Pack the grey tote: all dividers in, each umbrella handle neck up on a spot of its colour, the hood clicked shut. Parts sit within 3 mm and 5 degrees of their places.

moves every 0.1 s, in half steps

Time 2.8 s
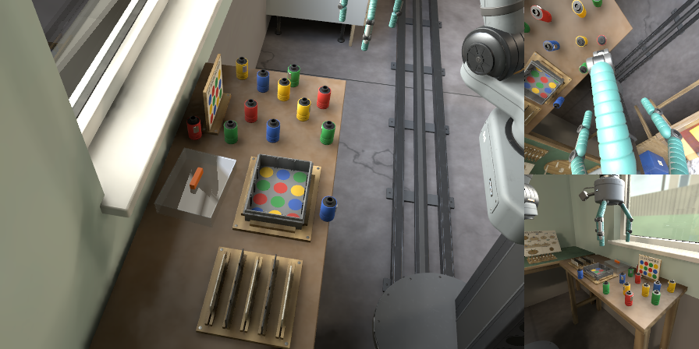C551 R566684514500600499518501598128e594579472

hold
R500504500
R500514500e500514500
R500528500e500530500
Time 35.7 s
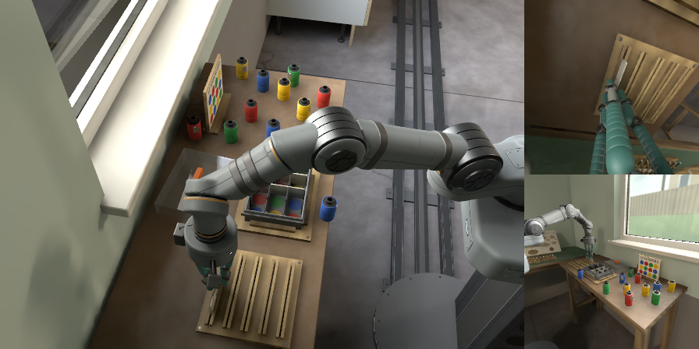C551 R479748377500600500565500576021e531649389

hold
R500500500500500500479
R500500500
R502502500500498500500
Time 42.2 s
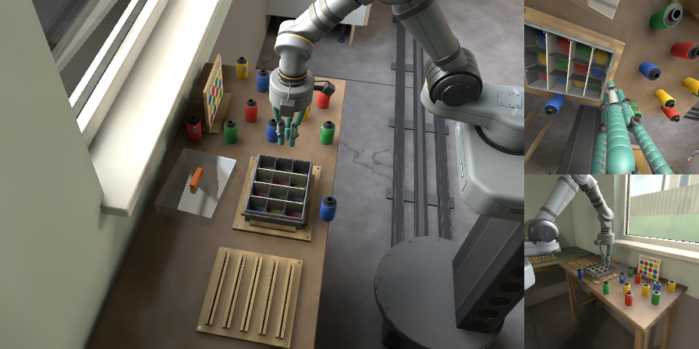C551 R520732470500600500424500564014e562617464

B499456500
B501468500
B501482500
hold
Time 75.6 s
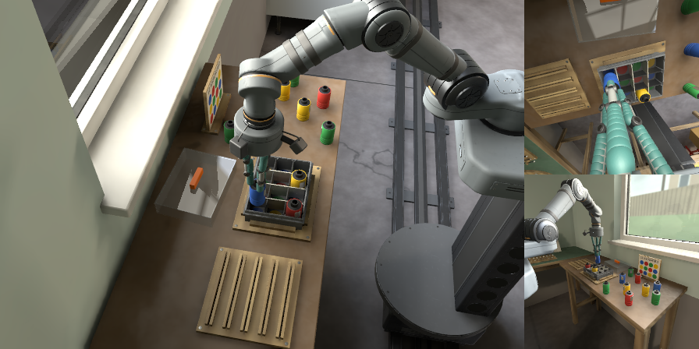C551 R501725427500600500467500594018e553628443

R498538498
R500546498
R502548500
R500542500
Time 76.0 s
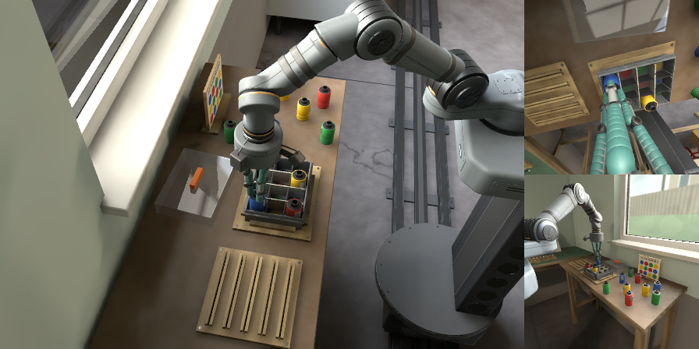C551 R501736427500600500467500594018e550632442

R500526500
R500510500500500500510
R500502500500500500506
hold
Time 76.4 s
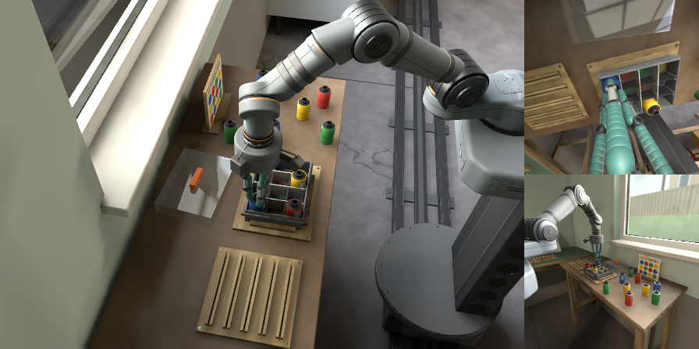C551 R501738427500600500467500594024e549633442

R500500500
hold
hold
R500476500
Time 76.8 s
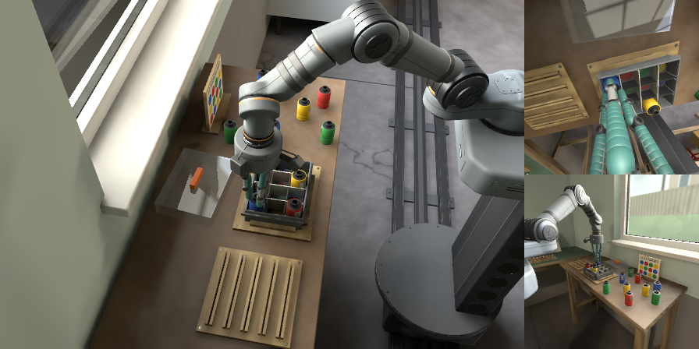C551 R501737427500600500467500594024e549633442

R501456508
R506458540
R513474575
R515490597
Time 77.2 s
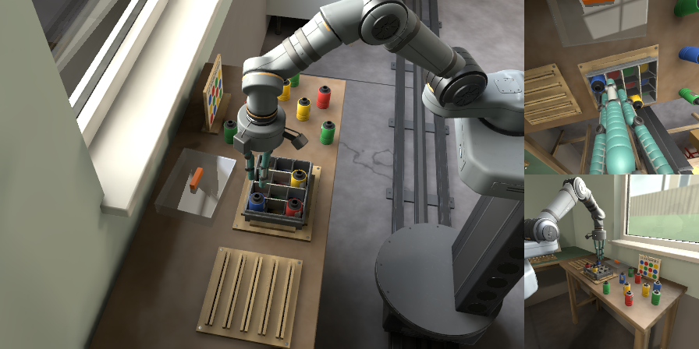C551 R503730438499600500467500594024e553627448

R515500601
R515504599
R515506599500500500510
R515506599
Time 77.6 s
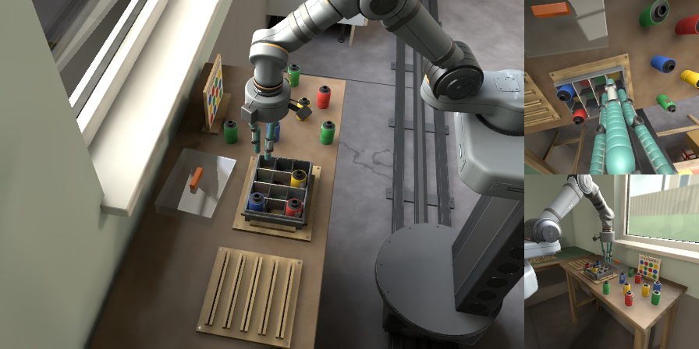C551 R506731460499600500467500594025e555624462

R515504601
R515504599
R517506599502500498500
R515508599
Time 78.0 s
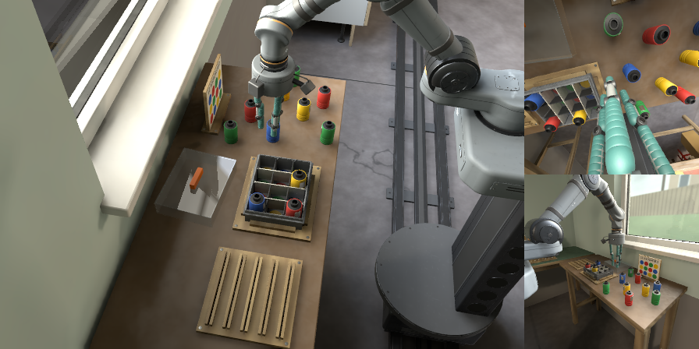C551 R509732482500600500467500594034e557623476

R514512591
R510522565
R505528536
R501520512
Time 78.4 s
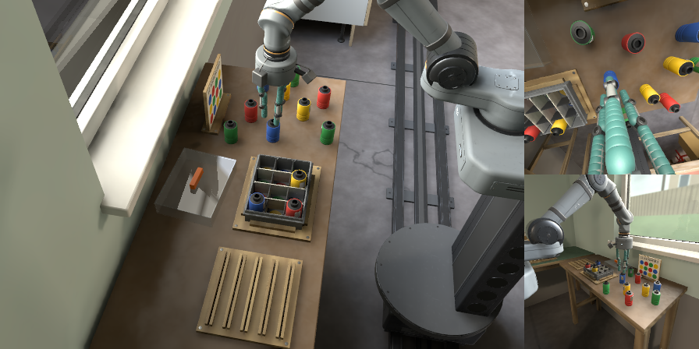C551 R511737494500600500467501594034e556625485

hold
hold
hold
R500516498500500500494
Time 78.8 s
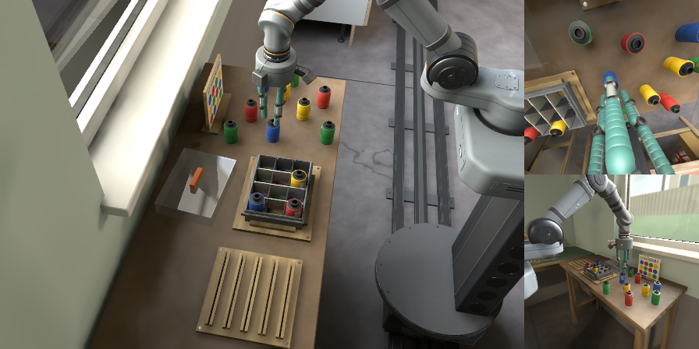C551 R511737494500600500467500594034e556625485

R500528498
R502522498
R500508500500500502482
hold
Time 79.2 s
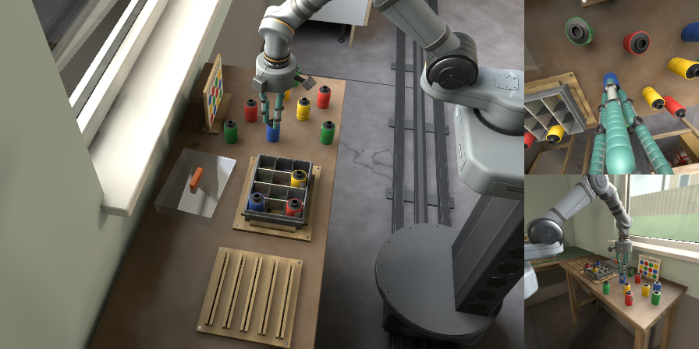C551 R511741494500600500467500594024e554627485

R500500500
R502500498
hold
hold
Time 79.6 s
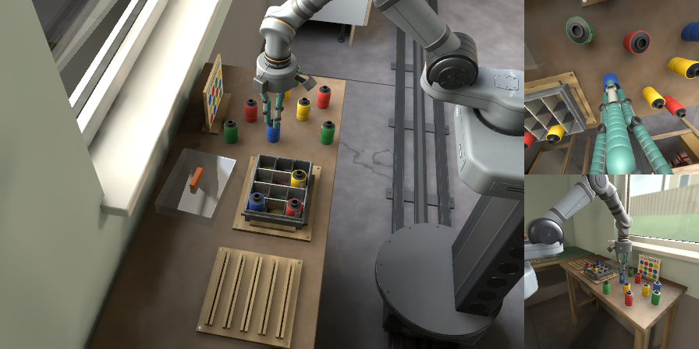C551 R512741493500600500467500594018e555627485

R500496500
R500476500
R500450500
R500424500
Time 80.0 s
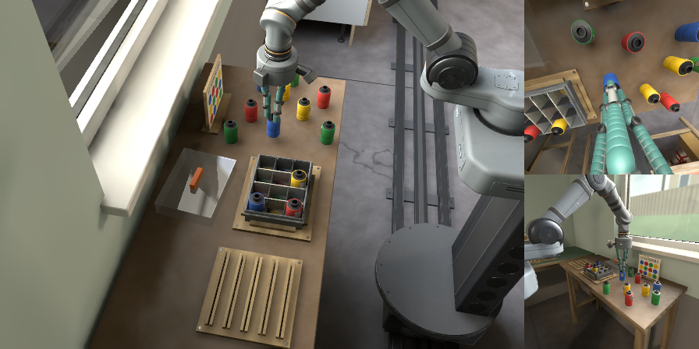C551 R511736493499600500467500594017e557624485

R502410496
R506414475
R512428451
R517456424
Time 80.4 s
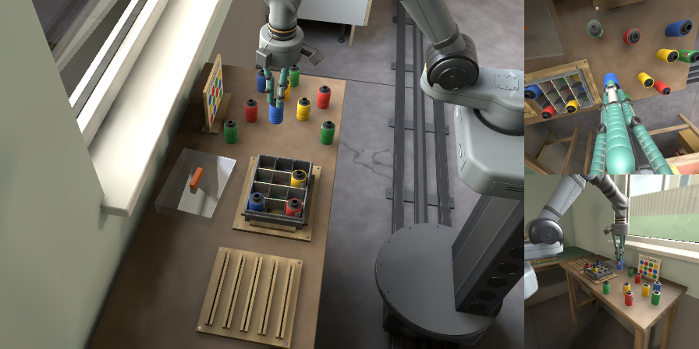C551 R513716486499600500467500594017e566616480

R522484406
R523498398
R523500398
R521500400
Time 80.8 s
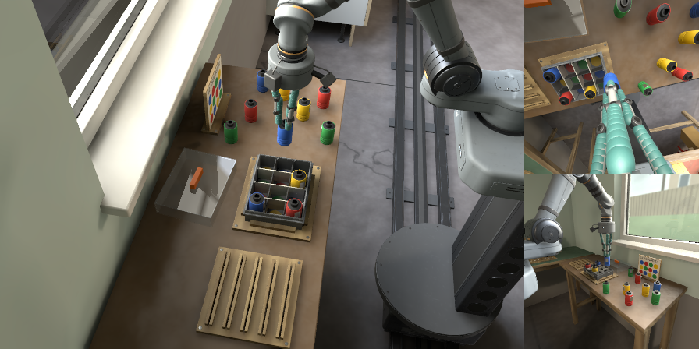C551 R518715467499600500467499594017e570612468

R523500400
R523500400
R523502400
R522514408
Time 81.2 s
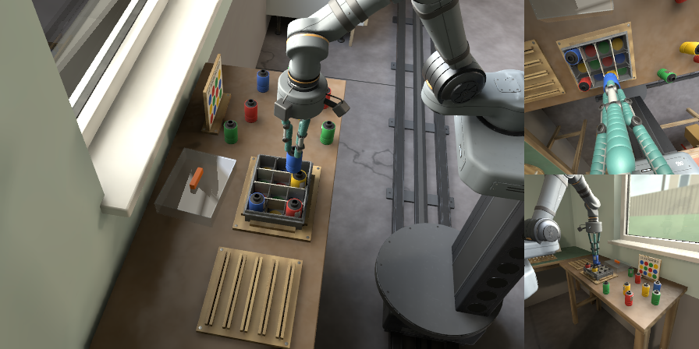C551 R523716442499600501467499594017e573611456

R519528420
R510538453
R503540484
R500526500
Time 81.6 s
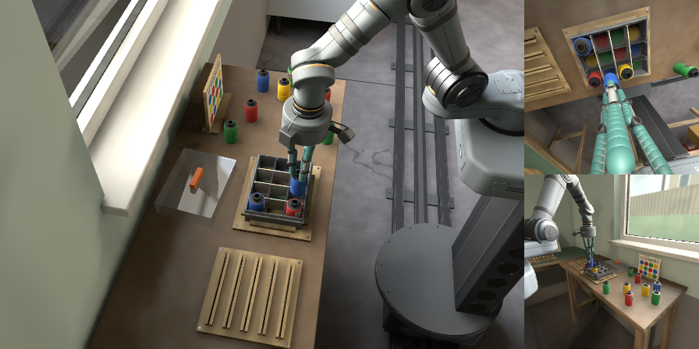C551 R525724434500600501467499594017e570613448

hold
R500500502
hold
hold
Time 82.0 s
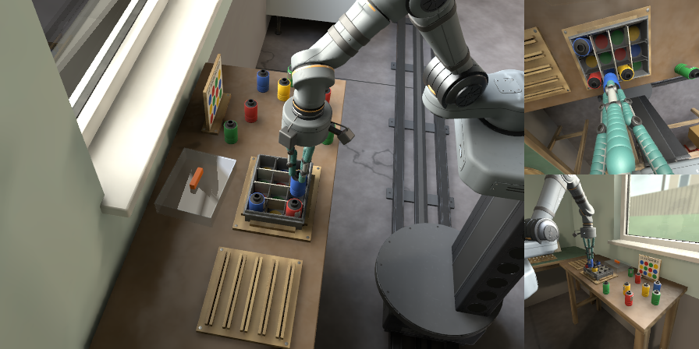C551 R525724434500600500467500594017e570613449

R500508502
R500520502500500502500
R500536500
R500548500
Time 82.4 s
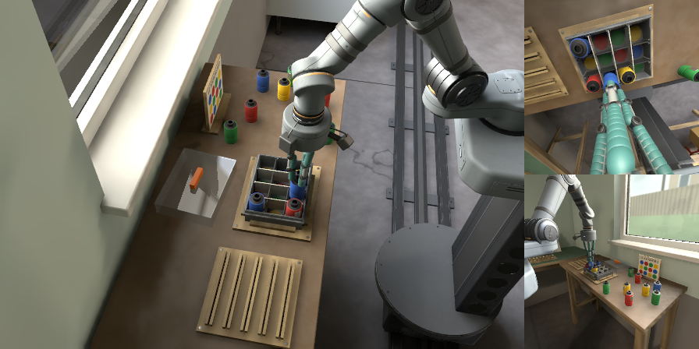C551 R525730434499600500467499594017e568615448

R500548500
R500540500
R500524500
R500510500500500502510
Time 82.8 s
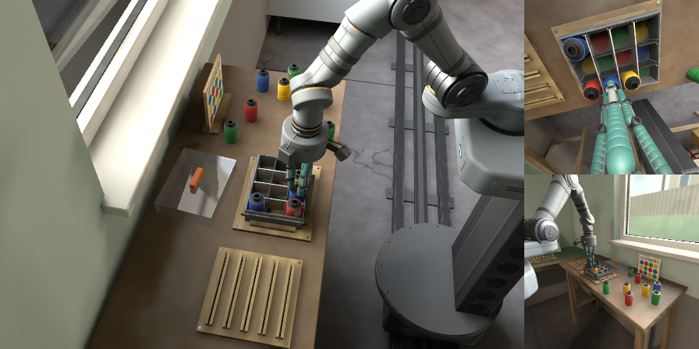C551 R525737434499600500467499594017e563618446

R500502500500500500507
hold
hold
hold
hold
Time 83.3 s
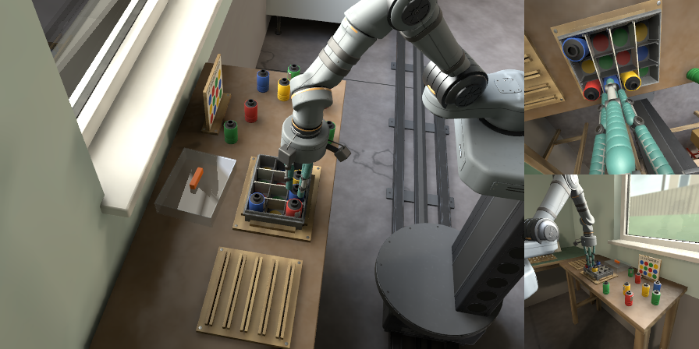C551 R525737434499600500467499594025e563619446

R500476502
R495454509
R475458534
R452478565
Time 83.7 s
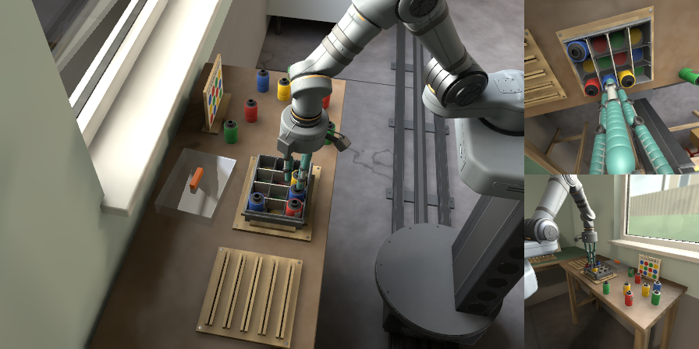C551 R524731436499600500467499594025e565616449

R437494584
R436502586
R437504584
R437504584500500500509
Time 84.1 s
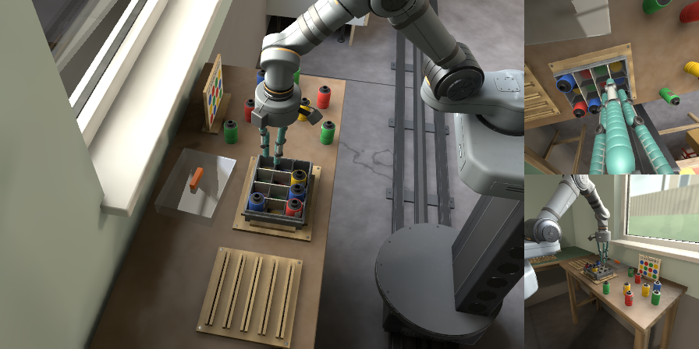C551 R511730453500600500467500594025e557621461

R435506584
R435506584
R437504584
R437504584
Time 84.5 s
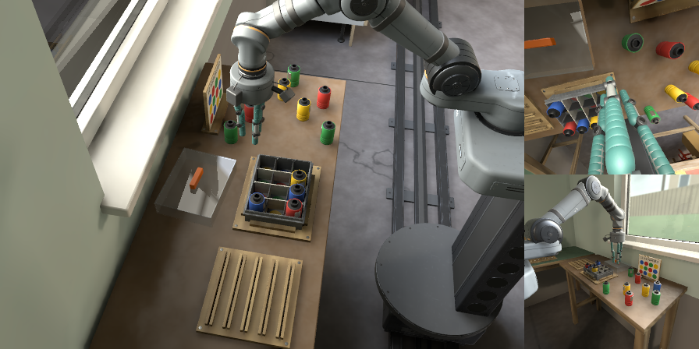C551 R495731474500600500467501594034e549631472

R437506582
R439510576
R455520556
R473528533502500502500
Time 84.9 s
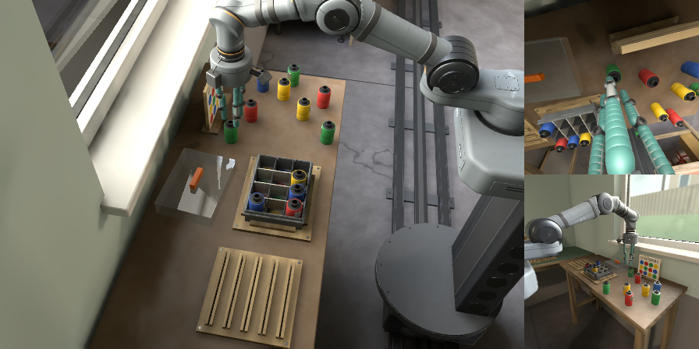C551 R484734490501600499467501594034e541647482

R485518513
R492506503
R498500500
hold
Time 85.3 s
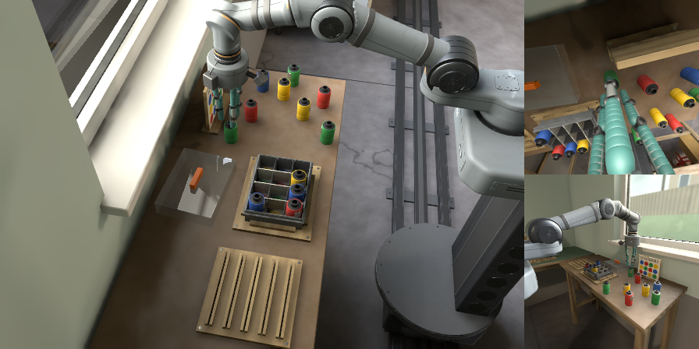C551 R482737491500600500467500594034e539651482

R498502500500500500494
R498514500
R500528500
R500522500
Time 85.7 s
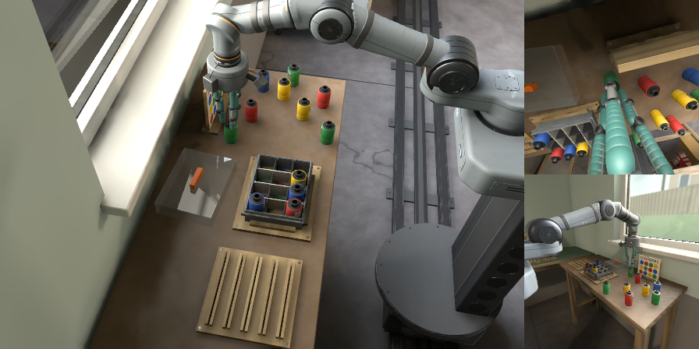C551 R482740491500600500467500594028e539653482

R500510500500500500482
hold
R500500502
hold
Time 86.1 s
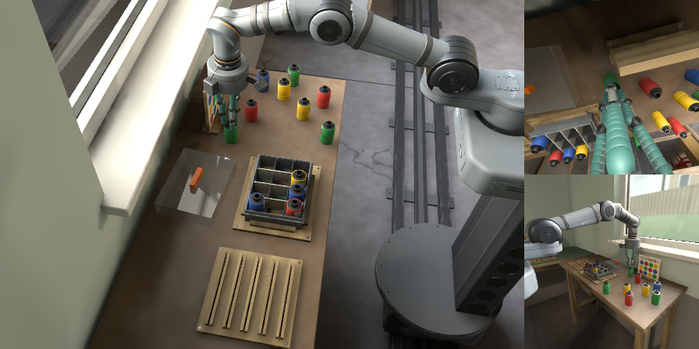C551 R482741491500600500467500594019e539653483

hold
hold
R500496500
R500476500
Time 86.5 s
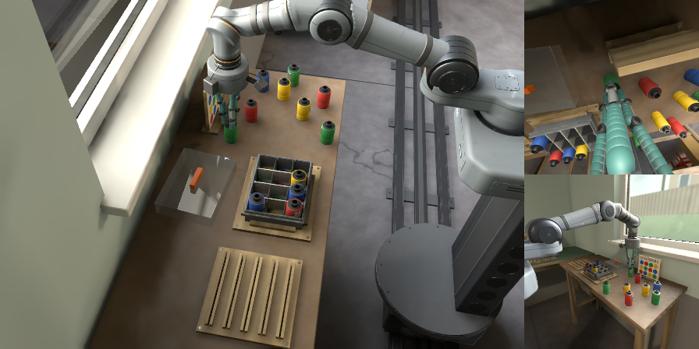C551 R482741492500600500467500594018e539653483

R500452500
R500424500
R504406498
R516410476
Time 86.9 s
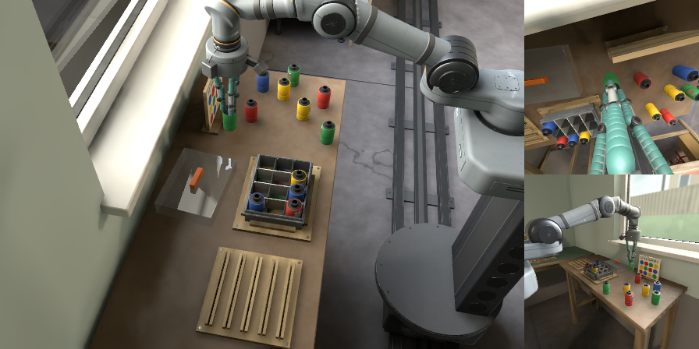C551 R482725492500600500467500594018e540648482

R530428451
R541458426
R550484413
R554498409
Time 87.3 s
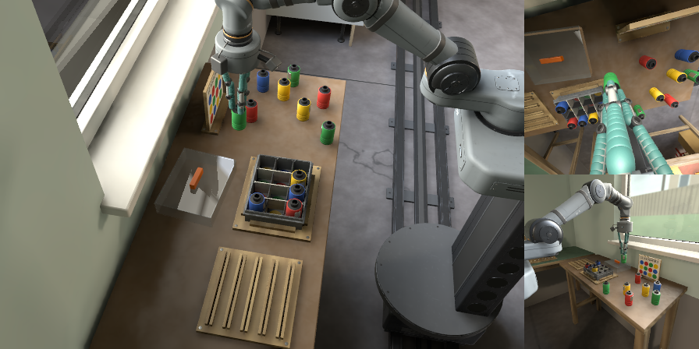C551 R490715477500600500467499594018e549632474

R554500407
R554500407
R554500407
R554500409
